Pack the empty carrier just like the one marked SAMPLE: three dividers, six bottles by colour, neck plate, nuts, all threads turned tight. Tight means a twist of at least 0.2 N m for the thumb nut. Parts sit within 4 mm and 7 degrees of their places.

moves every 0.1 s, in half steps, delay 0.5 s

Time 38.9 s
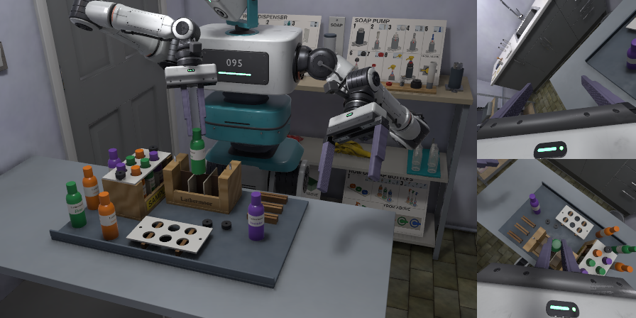C526 R472619526508588453402499483022e397550585 L554621464474557422439553560128e617630552

R500558500e503520482
R498540501e501516487
R499520503
hold
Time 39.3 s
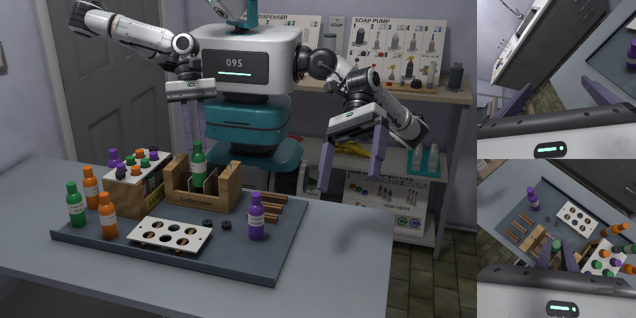C526 R471630526509588453402500483022e396554583 L554621464474557422439553560128e617630552

R500500500
hold
R500500500500500500510
hold
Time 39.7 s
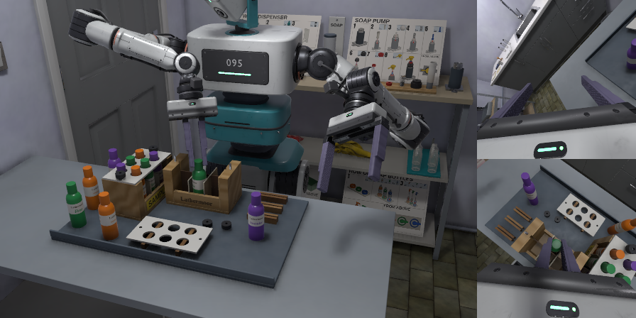C526 R472641526509588453402501482022e397559578 L554621464474557422439553560128e617630552

hold
hold
hold
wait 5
R500476500500500500510
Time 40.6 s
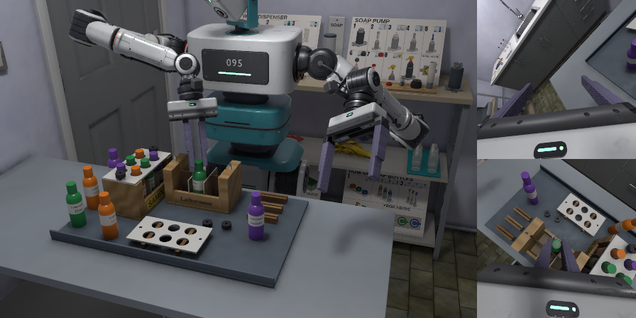C526 R472641527509588453402500482022e397559578 L554621464474557422439553560128e617630552

R502450496
R514432484500496500500
R529428468499492498500
R550454445497488499500e541484475
R566486428497488499500e559496451
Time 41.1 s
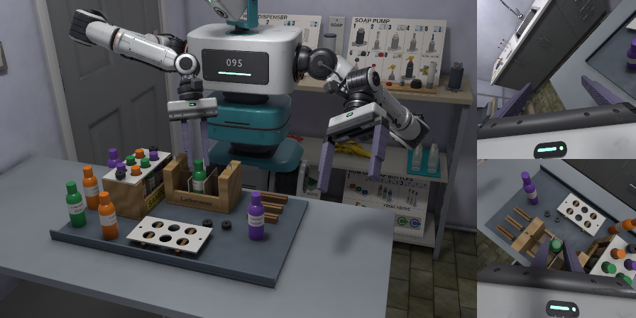C526 R472641527509588453402500482032e397559578 L554621464474557422439553560128e617630552

R572506419497488499500
R574510418497488499500
R572512419497488499500
R572514419496488500500
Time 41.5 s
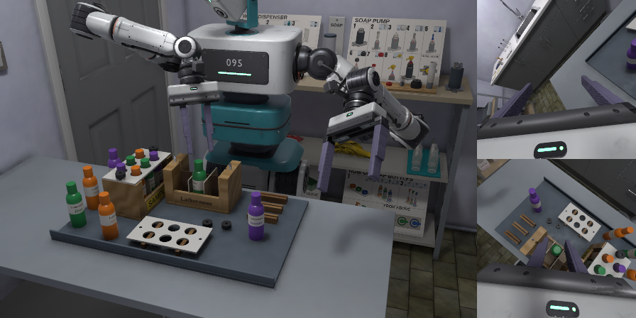C526 R475628523511588453402501480042e398555580 L554621464474557422439553559128e617630552

R572514419494488499500
R568518427496490498500
R543530452496492498500
R520538478
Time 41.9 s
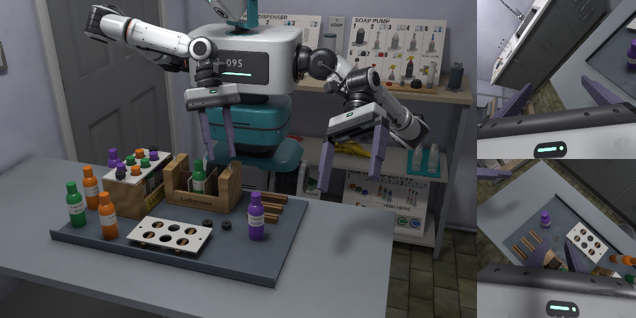C526 R490627506515587454404500470042e413556568 L554621464474557422439553559128e617630552

R505526492
hold
R500502500
hold
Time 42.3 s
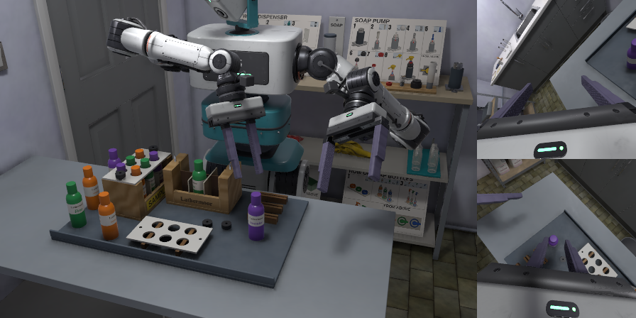C526 R506630489519587454407500462042e428563558 L554621464474558422439553559128e617630552

R500504500
R500516500
R501530502e503504498
R501536502498500501500
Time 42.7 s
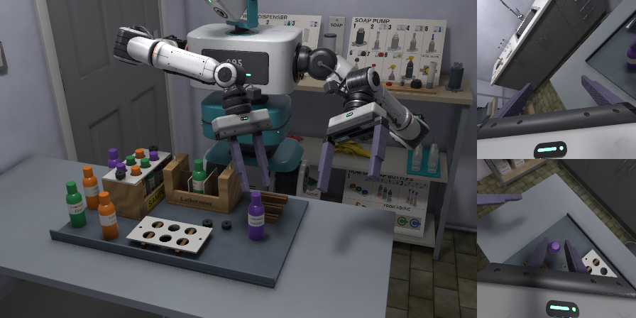C526 R508635486520586453408500461042e431567556 L554621464474557422439553560128e617630552

R500530500498498501460
R500520500500500500460
R499508498500500500460
R500502500500500500471
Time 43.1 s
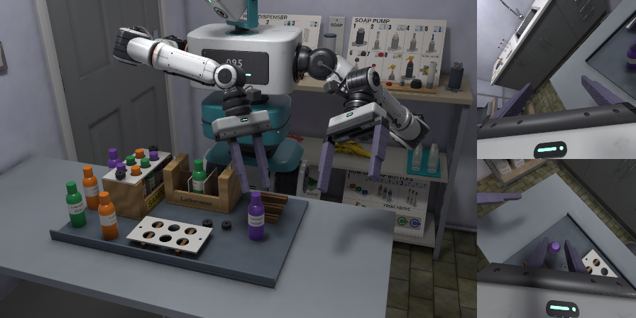C526 R508637486520586453408500461042e431568556 L554621464474557422439553560128e617630552

hold
hold
hold
hold
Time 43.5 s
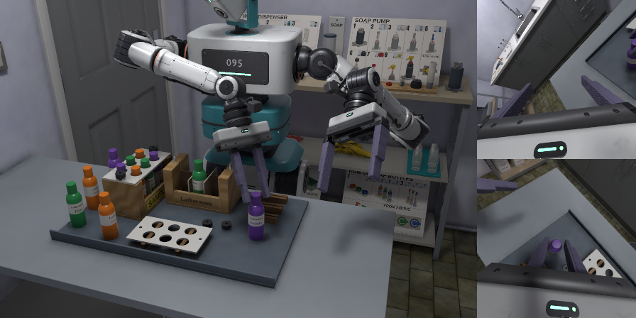C526 R508643486520586453408500460030e431569555 L554621464474557422439553560128e617630552

hold
R500478500
R499454503501498502500
R492426510500494500500
R485410521500492500500
R474412538500488500500
R463422554500486500500
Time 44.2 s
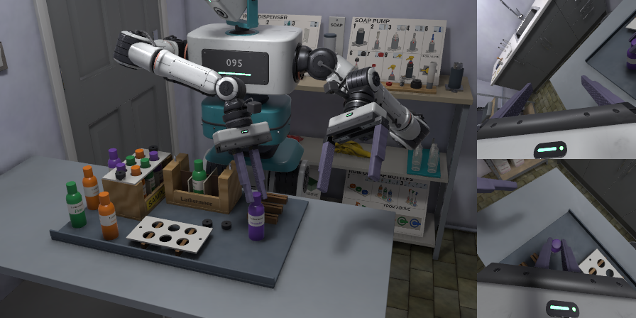C526 R508644486520586453408500460022e431570555 L554621464474557422439553560128e617630552

R452438567500484500500
R446454576500484500500
R444464580500484500500
R443466583503484501500
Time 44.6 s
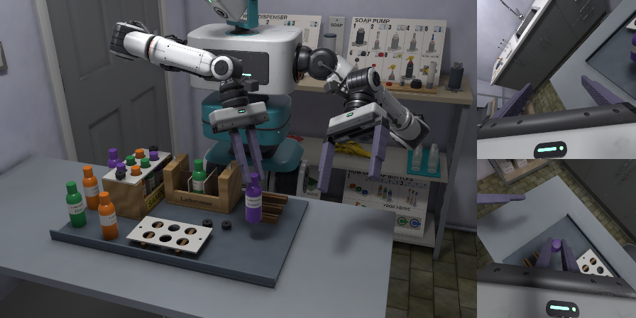C526 R507629489522586454410500457022e428563558 L554621464474557422439553560128e617630552

R445470582503484501500
R448478575501486502500e437500561
R465506550501490502500
R486530523
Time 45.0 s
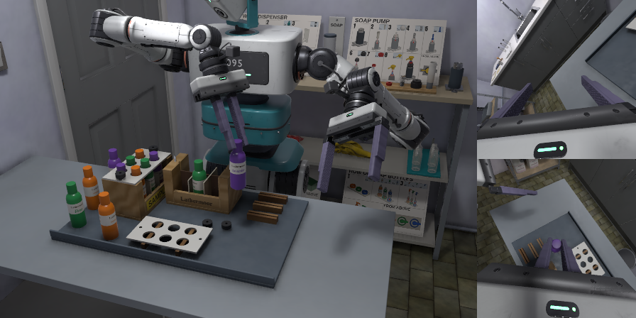C526 R497615503527585456415499447022e412557568 L554621464474557422439553560128e617630552

R498528504502498499500
hold
hold
hold
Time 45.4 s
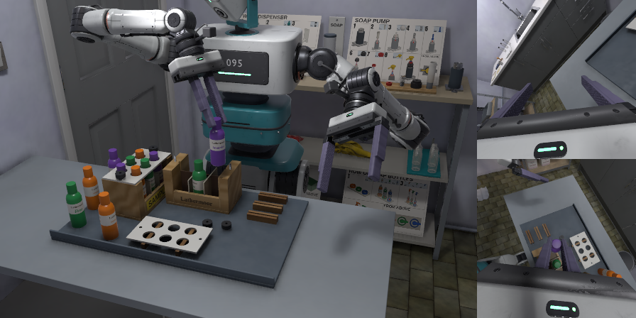C526 R485608520532586459422499437022e396557581 L554621464474557422439553560128e617630552

R501514502
R499530503499500498500
R498538501
R500544500501500497500
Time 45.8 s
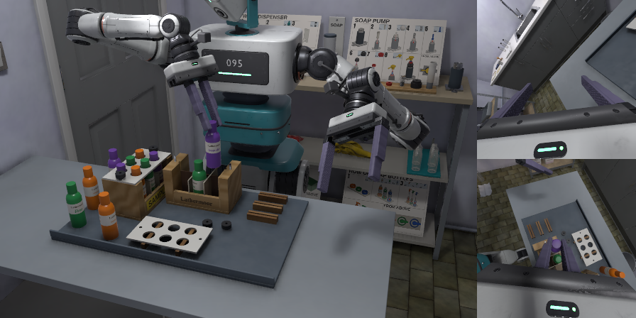C526 R483612523533586461424500435022e393559583 L554621464474557422439553560128e617630552

R500558500
R500572500e498524489
R500574500
R501570502
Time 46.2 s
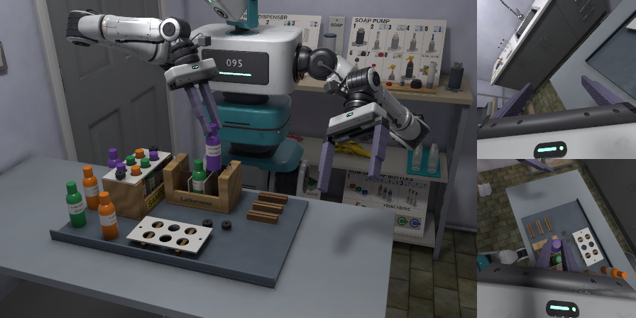C526 R483616523533585460424500435022e392561582 L554621464474557422439553560128e617630552

R499554503
R498536501
R500516500
R500506500
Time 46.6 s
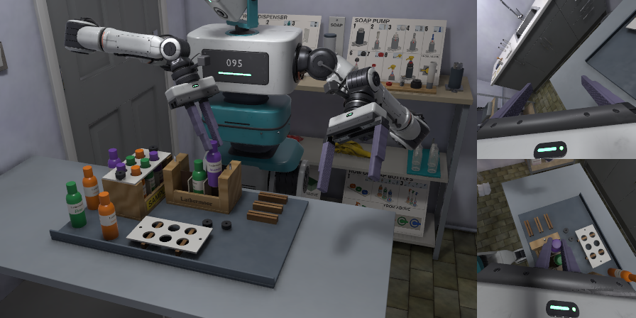C526 R483629523534585460424501435022e391566581 L554621464474557422439553560128e617630552

hold
hold
R500500500500500500510
hold
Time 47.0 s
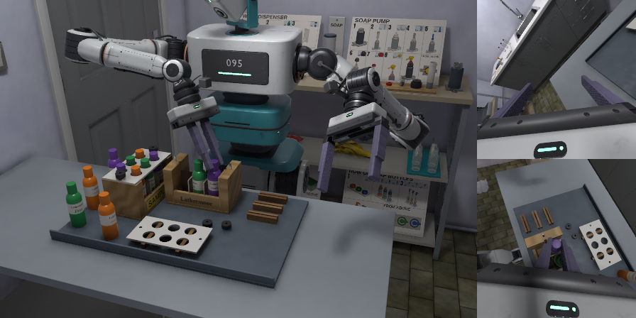C526 R483641523534585460424501435022e391572578 L554621464474557422439553560128e617630552

hold
hold
hold
hold
hold
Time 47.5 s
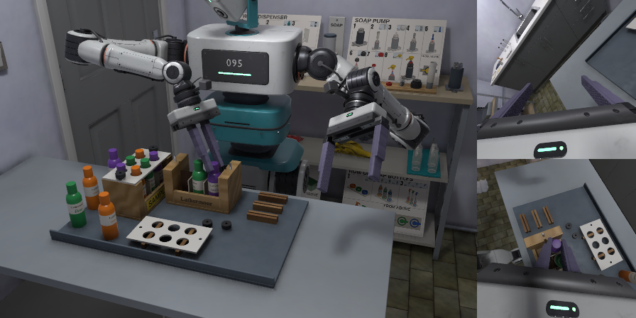C526 R483642523534585460424501435023e391572578 L554621464474557422439553560128e617630552

hold
hold
R500478500
R497452499500502500510
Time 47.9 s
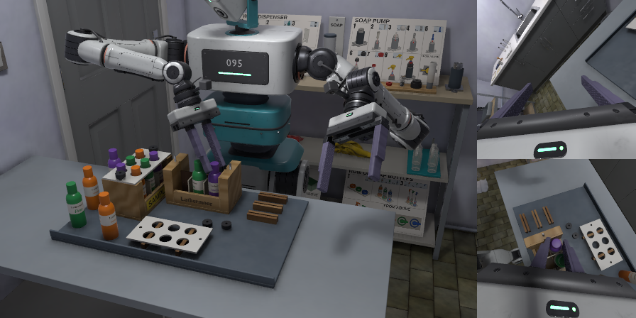C526 R483642523534585460424501435032e391572578 L554621464474557422439553560128e617630552

R490432495501510502500e502460515
R477424486501520502500e503454520
R453448473500528500500e493474523
R425480462500532500500e482494528
R410500455503534501500e478504525
R405506451503536501500e480508522
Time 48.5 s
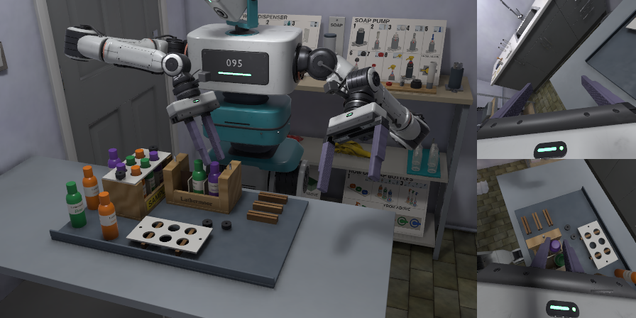C526 R482635523533585460423501437034e391570579 L554621464474557422439553560128e617630552

R404508449501536502500e483510518
R404510452501534502500e486508516
R404508452501534502500
R404506452499536503500
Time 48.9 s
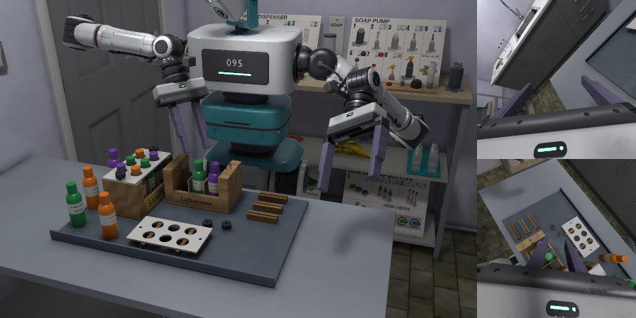C526 R469625517524586454411500455042e389564584 L554621464474557422439553560128e617630552

R403508454501536502500
R403508454500534500500
R409510456500534500500
R419516461501532502500
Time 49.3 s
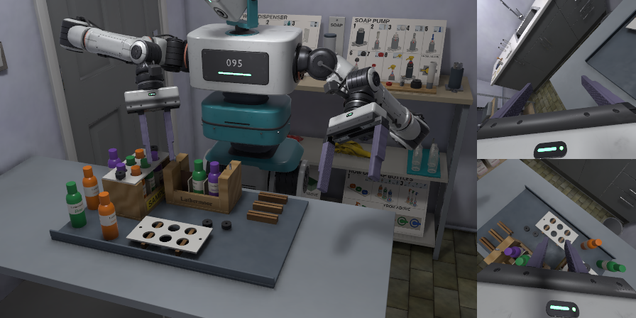C526 R448627506511586451402501480042e385566589 L554621464474557422439553560128e617630552

R448528473499522503500
R479534489499512503500e501506494
R494524499e502500496
hold
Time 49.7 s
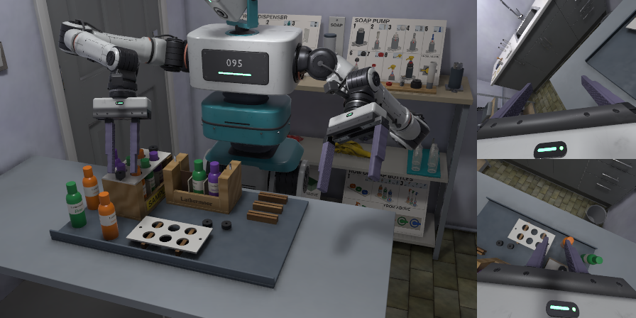C526 R426629495497587450400501507042e384568589 L554621464474557422439553560128e617630552

hold
hold
R503516498499500498500
R503532498
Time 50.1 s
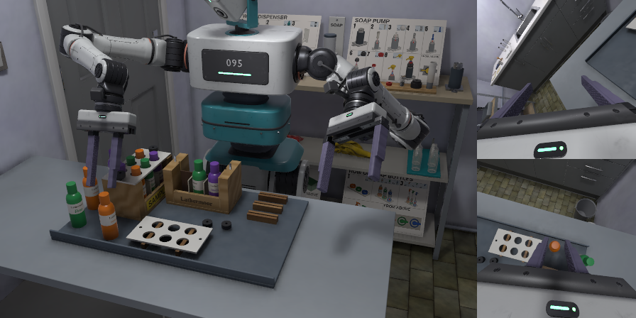C526 R417635491489587452402500522042e385570587 L554621464474557422439553560128e617630552

R502538499
R500532500498498501460
R502518499498498501460
R500506500500500500460
hold
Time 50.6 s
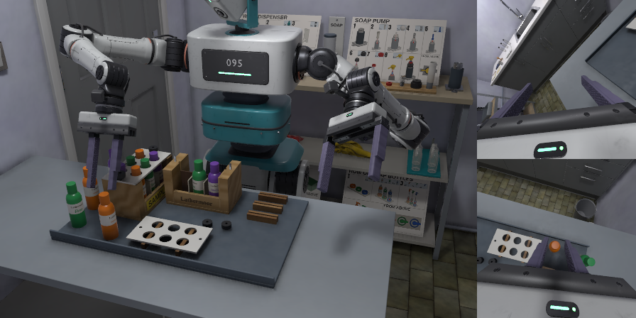C526 R417636490489587452402500522042e385571587 L554621464474557422439553560128e617630552

R500500500500500500462
hold
hold
hold
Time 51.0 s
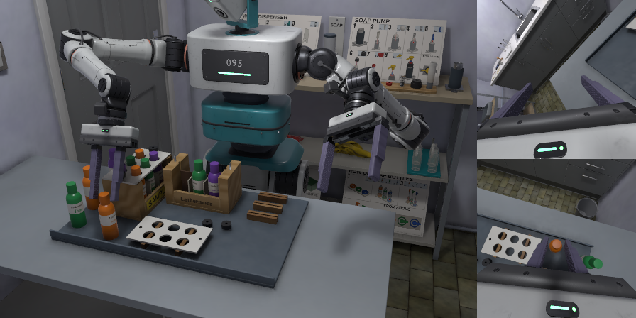C526 R417643490489586451402500521042e384574586 L554621464474557422439553560128e617630552

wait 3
R500478500500498500500
R501452502500496500500
R506424506500490500500
R514406510500482500500
R524402520500478500500e499462524
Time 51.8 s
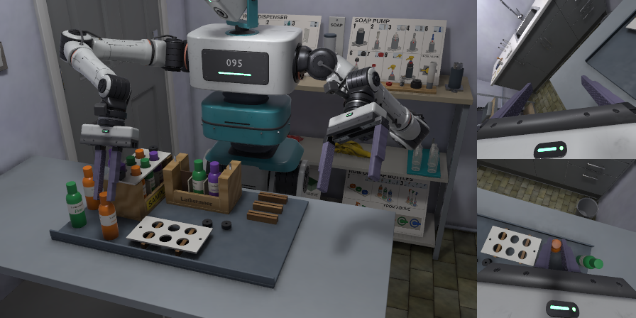C526 R417643490489587451402500521023e384574586 L554621464474557422439553560128e617630552

R538410531500476500500
R547428541500470500500
R552446545500466500500
R559460553500464500500
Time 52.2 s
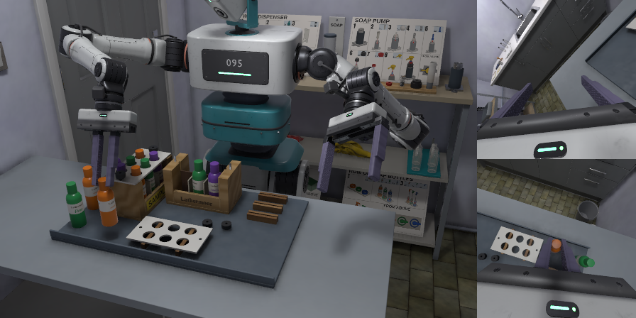C526 R418631491492587451401500515023e384571588 L554621464474557422439553560128e617630552

R566468560500462500500
R573474568500462500500
R578480572502464499500e496492519
R580484575502464499500e498490515
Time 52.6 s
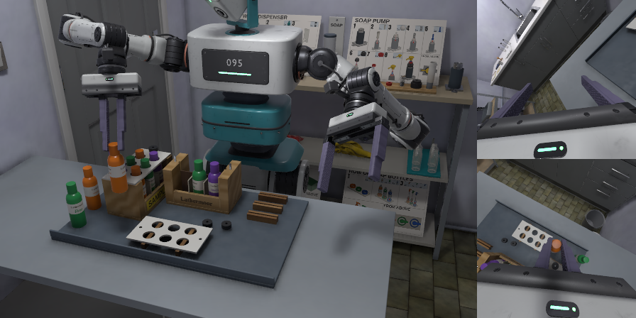C526 R427613499503587450400500494023e383564593 L554621464474557422439553560128e617630552

R579488573500464500500e499492510
R569502565500464500500
R557520554502468499500
R533536531502478499500
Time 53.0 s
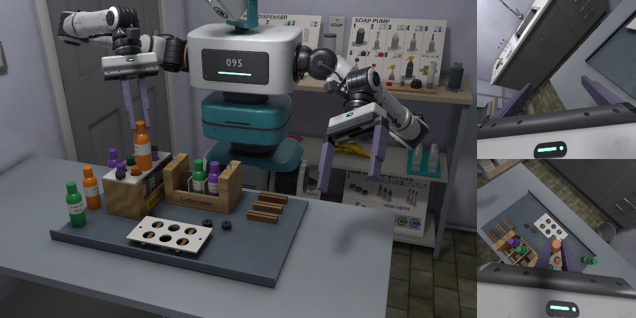C526 R442606513517587453406499466022e381563598 L554621464474557422439553560128e617630552

R512542511502490499500
R502528503
hold
R500500500500500500500
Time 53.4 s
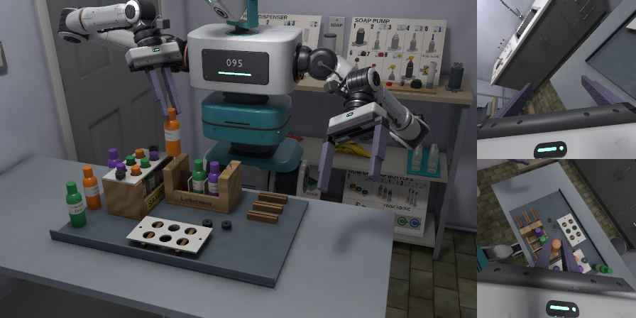C526 R458605528528587459419499442022e381562601 L554621464474557422439553560128e617630552

hold
R499502498
R501514497499500498500
R502528499
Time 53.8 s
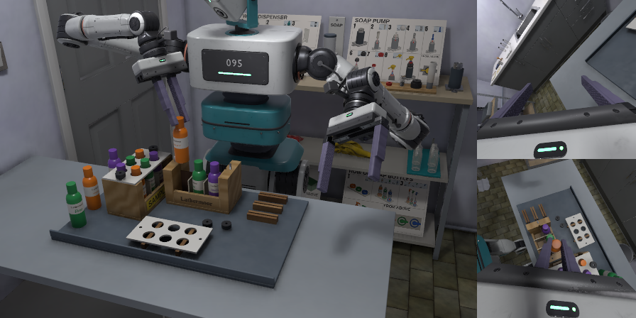C526 R461612531532587462423500436022e380565600 L554621464474557422439553560128e617630552

R500538500501500497500
R500544500
R500558500e494518499
R500572500e495522496
R500574500e496526493
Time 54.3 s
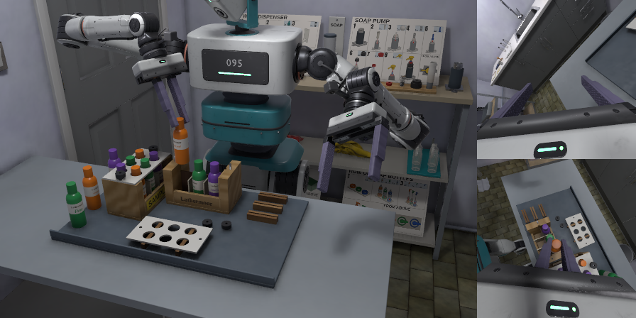C526 R462613531532587462423500436022e379566600 L554621464474557422439553560128e617630552

R501570502e496526493
R500554500
R500536500
R500516500
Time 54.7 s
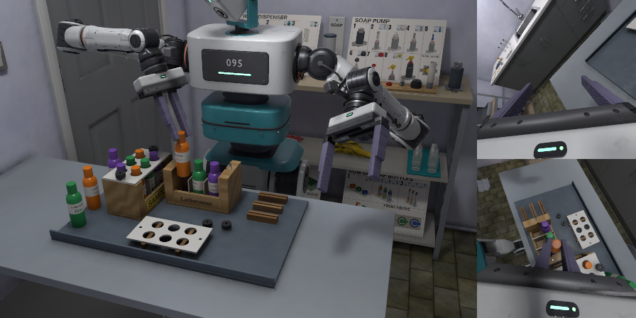C526 R462624531533586462423501436022e378570600 L554621464474557422439553560128e617630552

hold
hold
R498500501500500500510
hold
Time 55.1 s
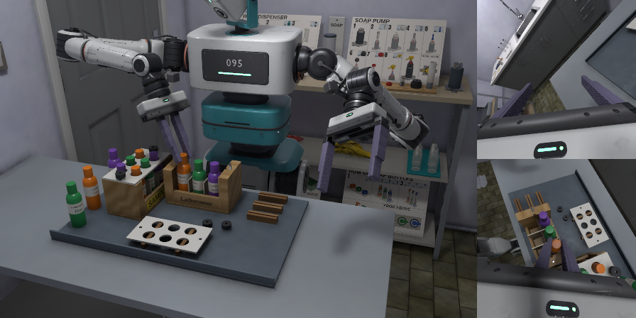C526 R462639530533586462423501436022e377576598 L554621464474557422439553560128e617630552

hold
hold
hold
hold
hold
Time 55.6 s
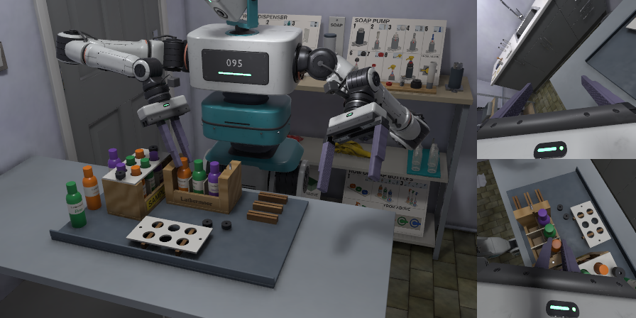C526 R462641530533586462423501436022e377577598 L554621464474557422439553560128e617630552

hold
R500478500
R497456502500502500510
R470454512501508502500
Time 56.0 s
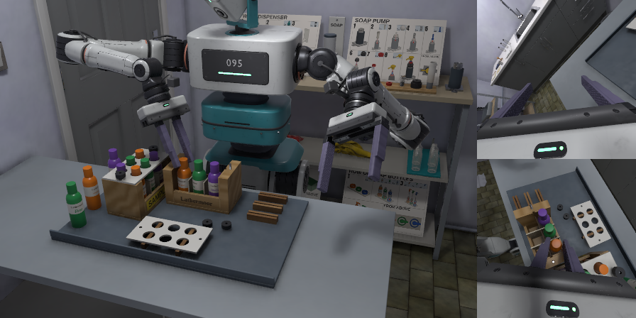C526 R462641531533586462423501436032e377577598 L554621464474557422439553560128e617630552

R438462522502514503500
R417478533504518502500
R406492538504520502500e473518597
R403498537504520502500e480524597
R404498539504518502500e489530592
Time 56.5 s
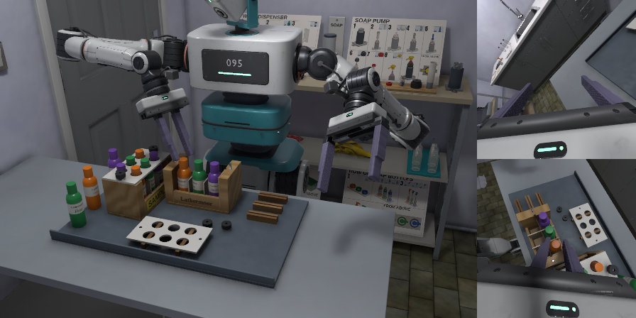C526 R461635531533586461422501437032e377575599 L554621464474557422439553560128e617630552

R401498538503518505500
R401498538503520505500
R403500537504520502500
R411506535504518502500
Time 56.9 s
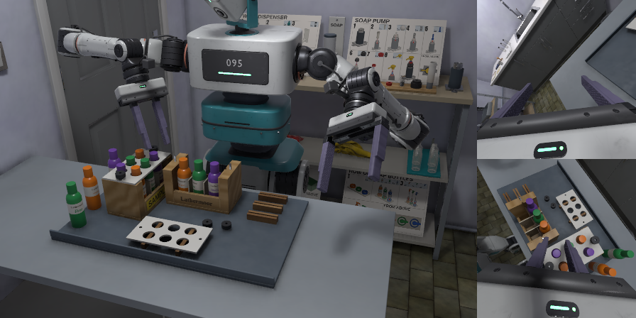C526 R441631538525588459414501449042e372577616 L554621464474557422439553560128e617630552

R441522523504514502500
R475534509502508503500
R494526501
hold
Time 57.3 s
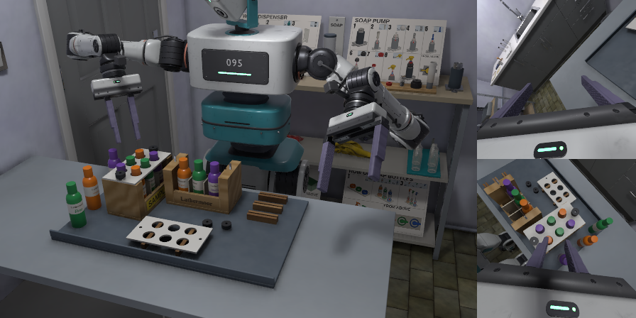C526 R420630547518589457408500462042e370585637 L554621464474557422439553560128e617630552

hold
hold
R500516500
R498532501502500499500
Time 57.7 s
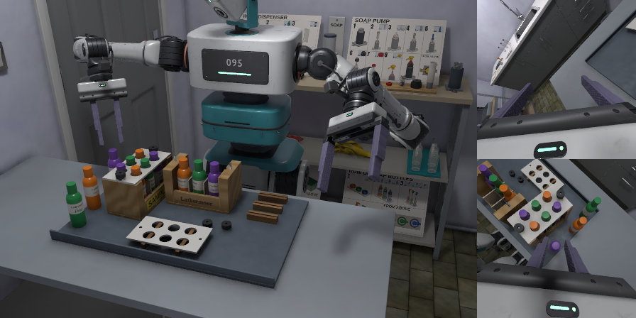C526 R409635551513590458405500470042e372590648 L554621464474557422439553560128e617630552

R498534501
R500530500500500500460
R501518502500500500460
R500506500500500500460
R500502500500500500461
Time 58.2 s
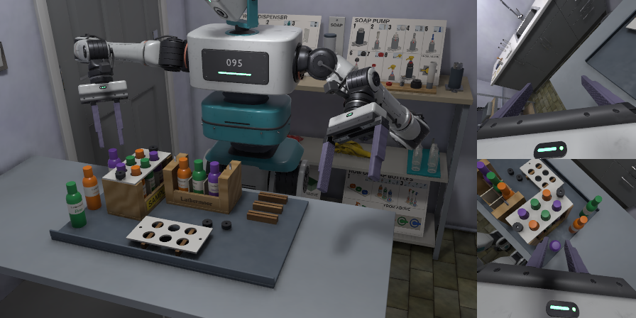C526 R409637551513590458405499470042e372591648 L554621464474557422439553560128e617630552

hold
hold
hold
hold
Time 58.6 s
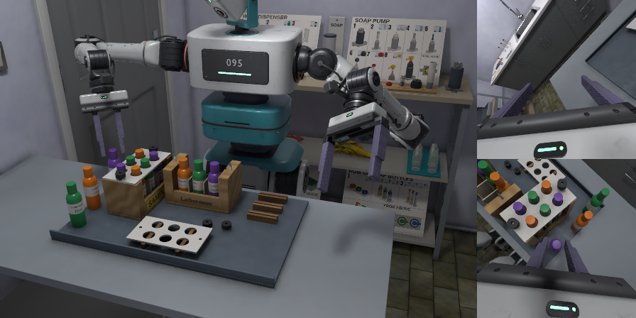C526 R409643552513590459405500470039e372591649 L554621464474557422439553560128e617630552

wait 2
R500478500500498500500
R500452500500496500500
R502424499500492500500
R504404500500490500500
R512396497500488500500
R525396494500486500500
